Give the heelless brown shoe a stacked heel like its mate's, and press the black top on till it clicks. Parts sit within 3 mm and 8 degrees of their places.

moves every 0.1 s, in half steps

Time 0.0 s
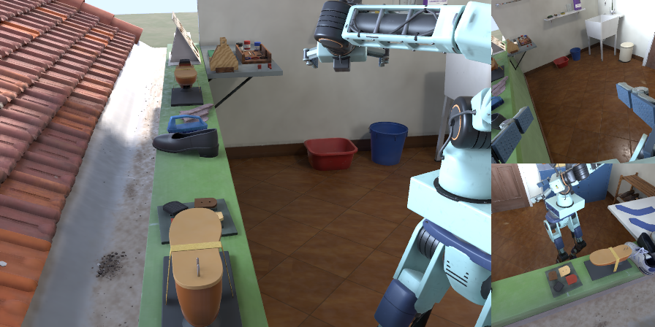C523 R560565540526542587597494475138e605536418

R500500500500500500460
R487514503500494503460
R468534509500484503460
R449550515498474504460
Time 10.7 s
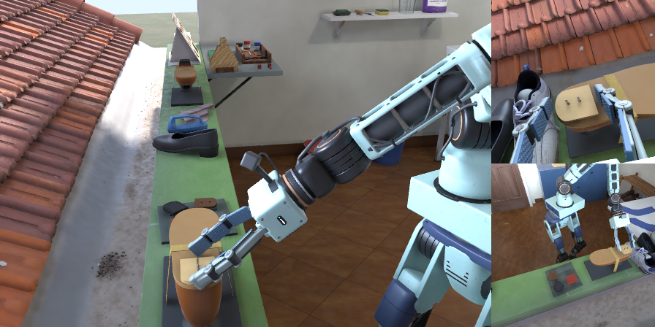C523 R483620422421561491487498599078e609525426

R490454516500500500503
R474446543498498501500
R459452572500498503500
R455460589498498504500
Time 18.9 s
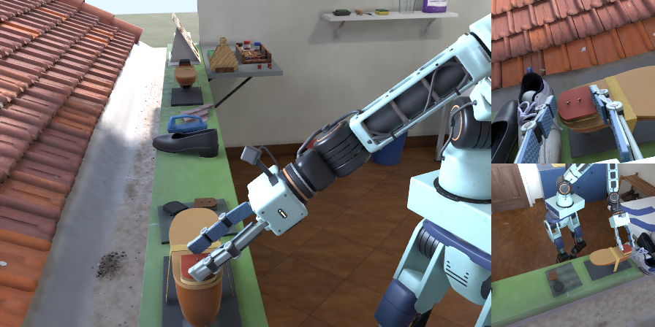C523 R483618422421560489486500599061e609524428

R500506500
hold
hold
R500500500500502500511
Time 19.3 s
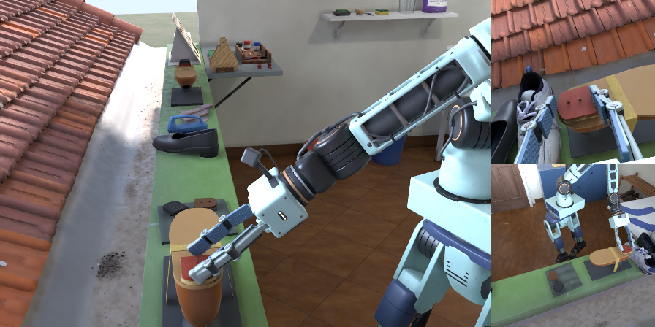C523 R483619422421560489486500599061e609524427

hold
R500500500500500500500
hold
R500498500
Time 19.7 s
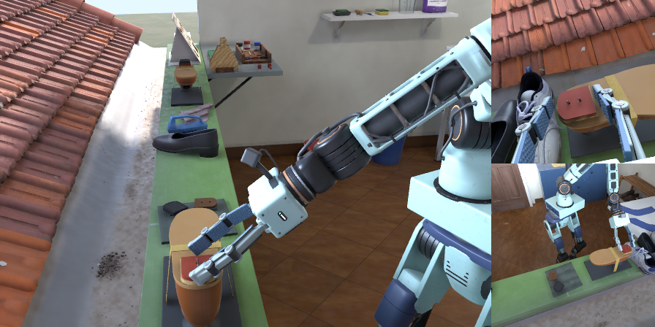C523 R483619422421560489486500599072e609525427

R500482500
R498464504500498500518
R479454528500488503500
R457456555500478506500
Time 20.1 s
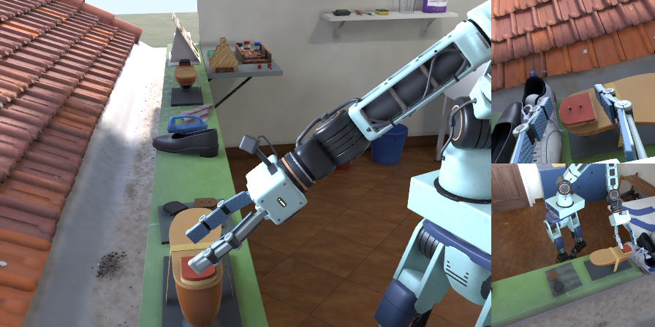C523 R481612425421559486483500598082e608519433

R446460575498472507500
R447460582497468505500
R452464586497468505500
R456466590498468504500
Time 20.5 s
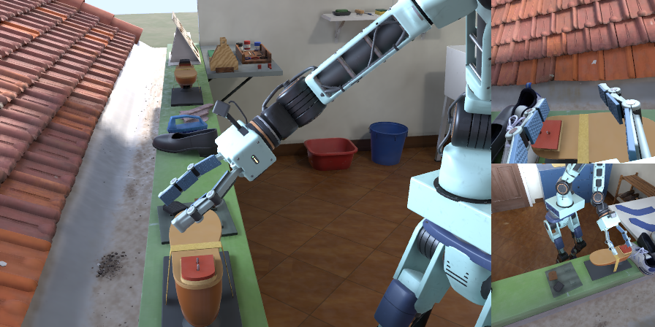C523 R470604442423555468461500592090e592512449

R465472591498468501500
R468474601500466500500
R477482602502466499500
R484490601503468497500
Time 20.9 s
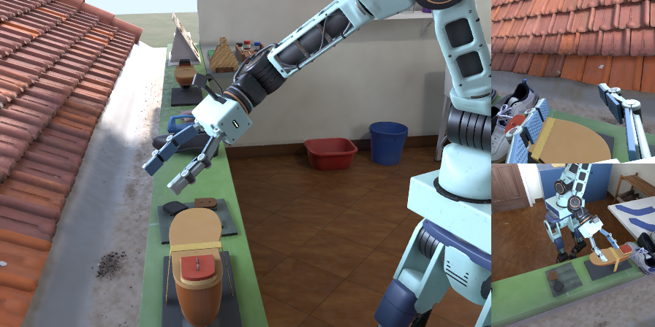C523 R463599463434556450439500579090e576514462

R491494584503474497500
R495498559500482497500
R498498528500490500500
R498500510
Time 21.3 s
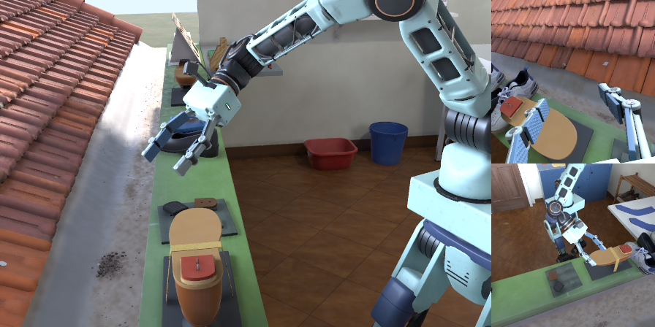C523 R462598477443557441428500569090e564519470

hold
hold
B500500501
B499496508
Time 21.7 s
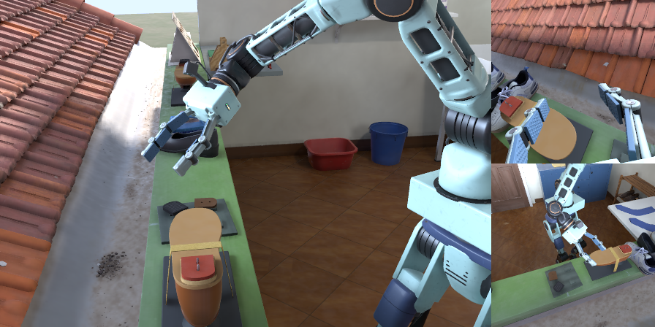C523 R462598477443557441428500569090e564519470

R500500500 B499490520
B498484535
B497478548
B497473558
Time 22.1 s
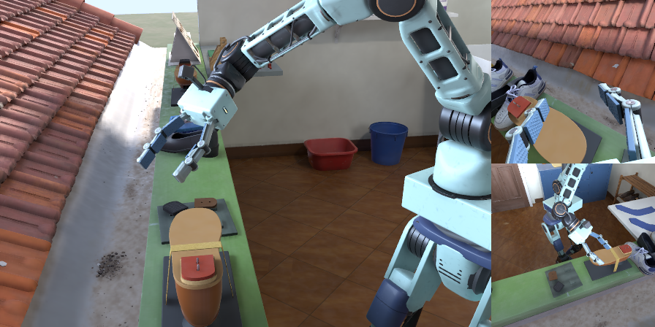C523 R462598467449557436422500562090e565519470

B497469566
B497467571
B497466573
B497467571
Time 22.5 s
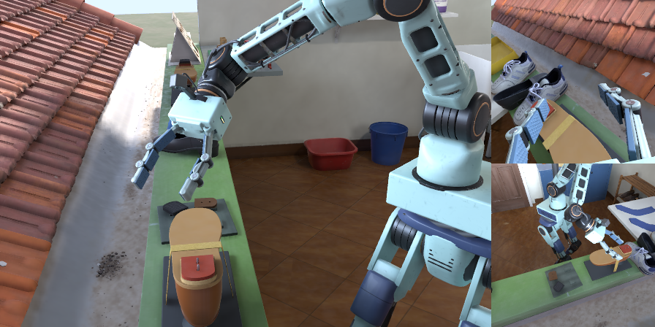C523 R466598445464557426410500544090e566519470

B497469566
B497473558
B497477548
B498483536
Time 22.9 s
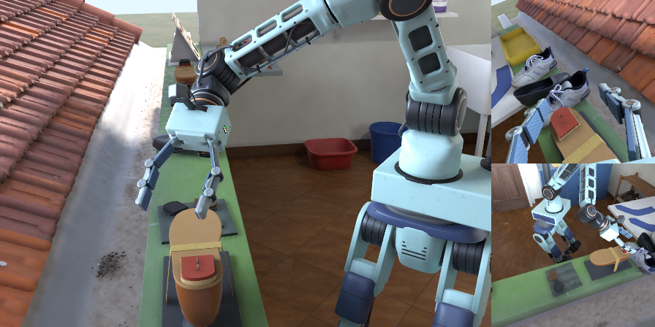C523 R472598429477557421404500527090e566519471

B499490522
B499496509
B496498501
B490495499
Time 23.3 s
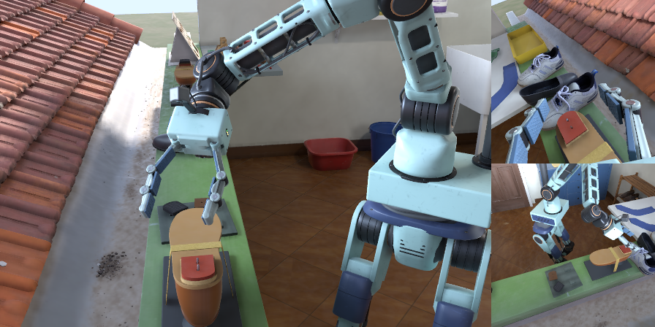C523 R474598425481557420403500523090e566519472

B482489499
B475484500
B469480500
B464476500
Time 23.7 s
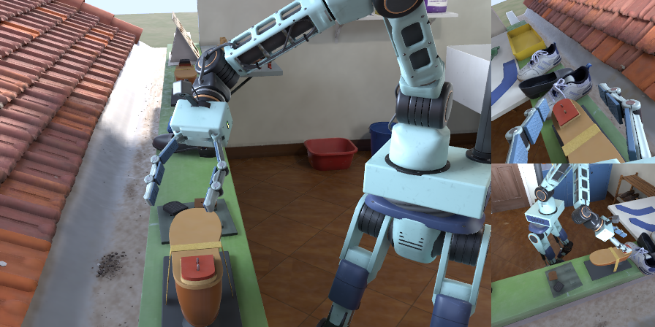C523 R474598437481557420403500523090e566519483

B458473500
B453470500
B449468500
B446466500
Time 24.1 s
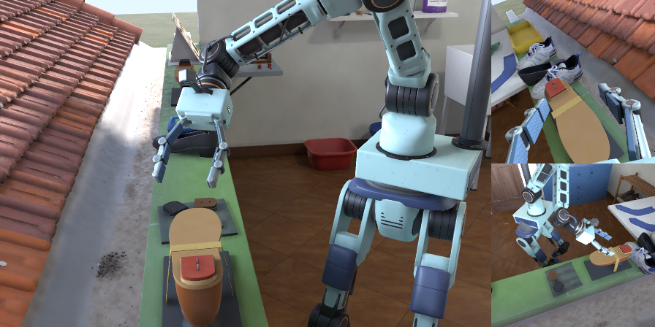C523 R474598461481557420403500523090e566519507

B443464500
B441463499
B440462499
B441462500
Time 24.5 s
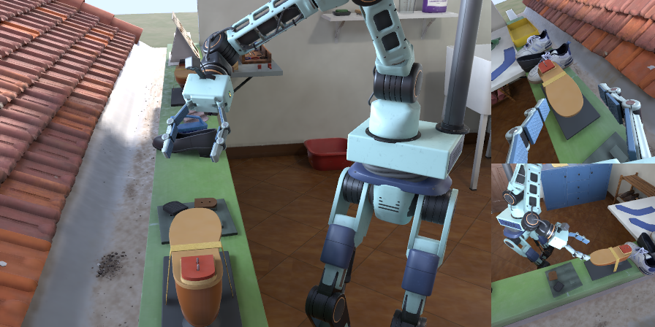C523 R473598491480557420403500524090e565519537

B441462500
B443464500
B445465499
B449468499
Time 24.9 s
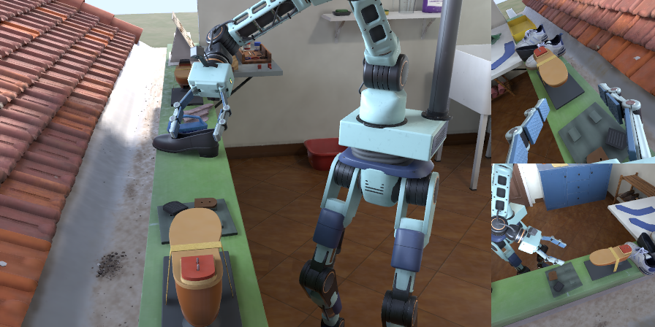C523 R473598521480557420403500524090e564519567

B453470500
B457473500
B462476500
B469480500
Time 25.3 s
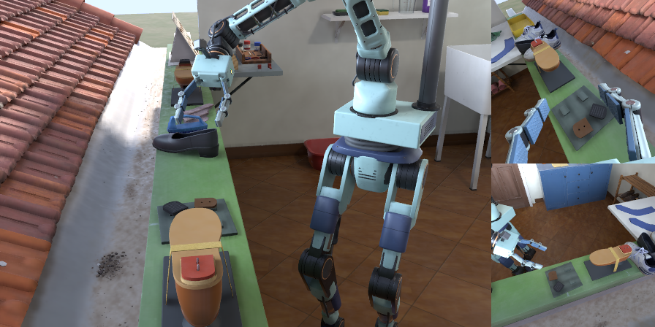C523 R472598544480557420403500524090e564519589

B474484500
B481488500
B488493500
hold
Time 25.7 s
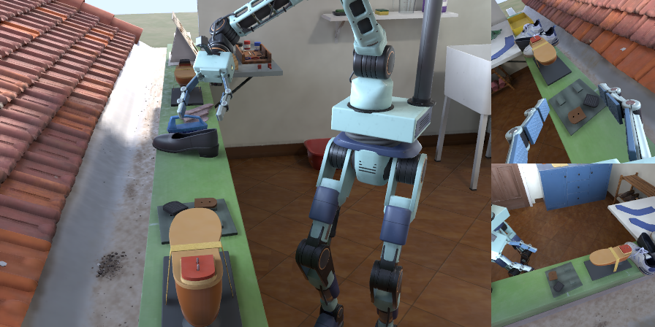C523 R472598554480557420403500524090e564519600

hold
hold
hold
hold
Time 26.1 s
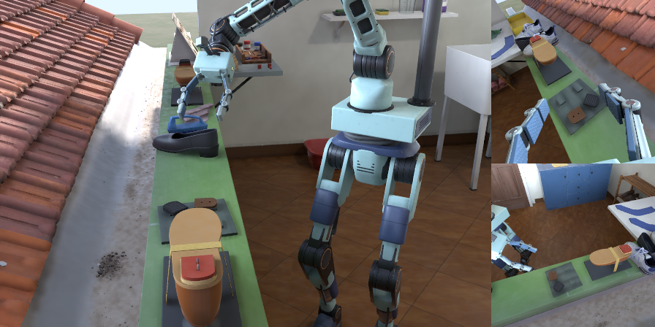C523 R472598554480557420403500524090e564519600

hold
R501526486500490500485
R502554469502482499500
R502580456502476499500
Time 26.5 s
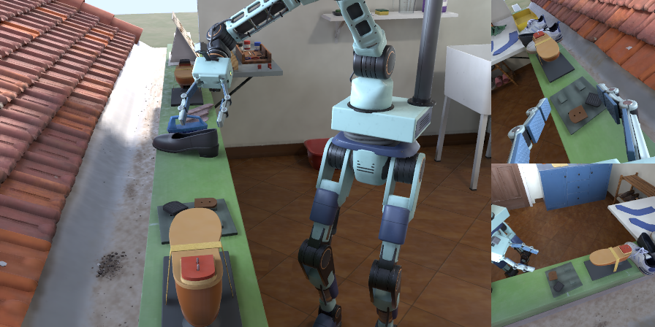C523 R472603551486558420402500517080e560523597

R505592454501472502500
R505600459501474502500
R504602465502478499500
R503596473500484500500
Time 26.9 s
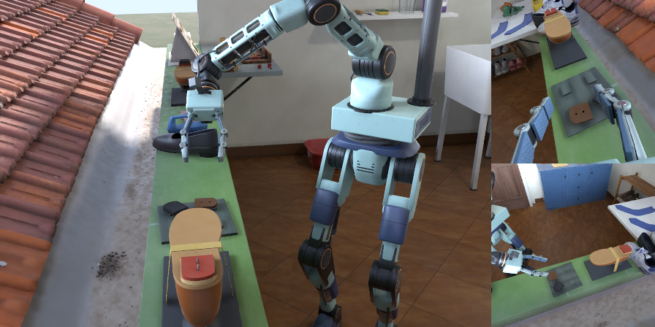C523 R473624542502559419400500498075e548539592

R502588480500490500500e467566480
R501566489500494500500
R502544493
R500520500
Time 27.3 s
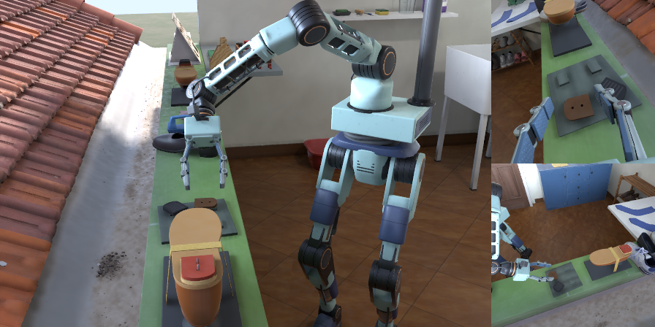C523 R474639539507559419400500492075e542550589

R501506502
hold
hold
R500508494500500500492
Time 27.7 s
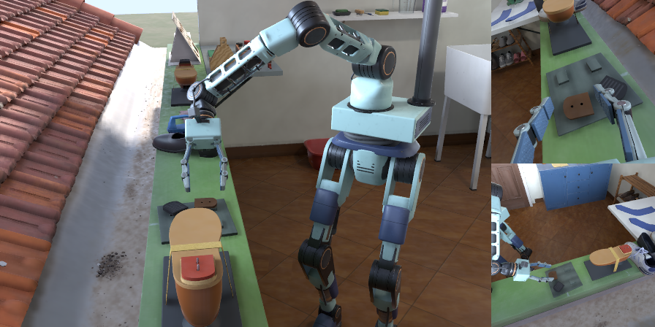C523 R474640539506559419400500492075e542550589

R501520489
R501528489
R501528492
R499522496
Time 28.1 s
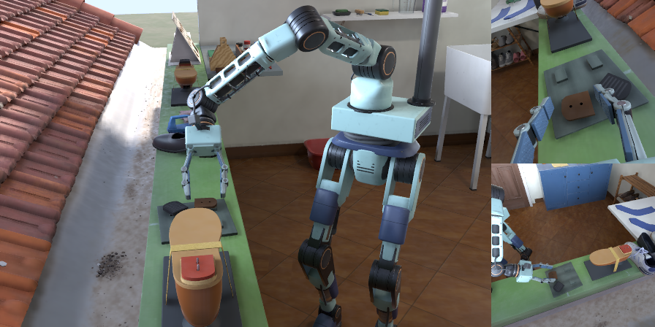C523 R474645537507559419400500492075e541553588

R500518500
R500510500
hold
hold
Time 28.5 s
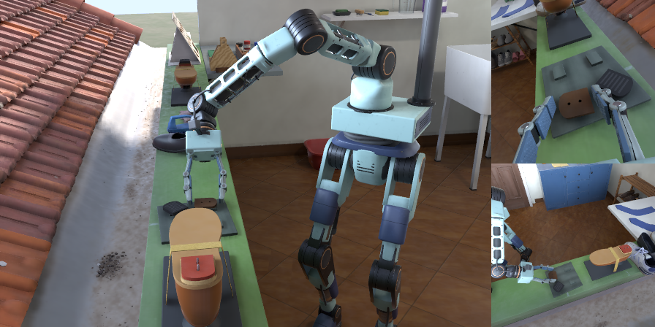C523 R474648537506559419400500492067e540555588

hold
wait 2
R500500500500498500460
R500500500500498500460
R500500500500500500460
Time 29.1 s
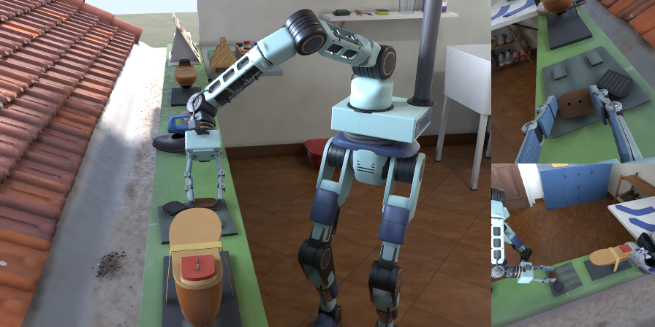C523 R474648537507559419400500491056e540555588

R500500500500500500460
R500500500500500500490
R500500500500500500490
R501492502500500500490
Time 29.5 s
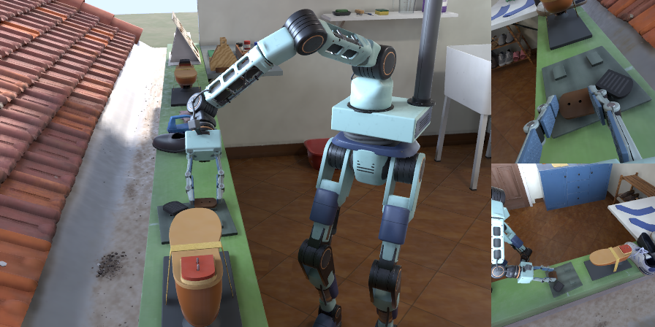C523 R474648537507559419400500491056e540555588

R500480500
R496460501500508500500
R488440505503522500500
R487428509503532500500
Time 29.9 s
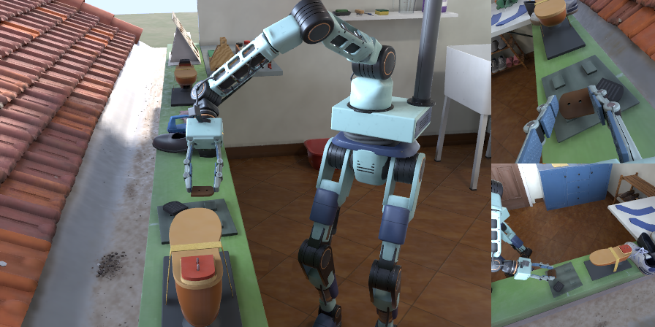C523 R472637537498559419400500502056e544548588

R484428509502534499500
R484432509502536499500
R482434510500536500500e561442500
R485436510500536500500
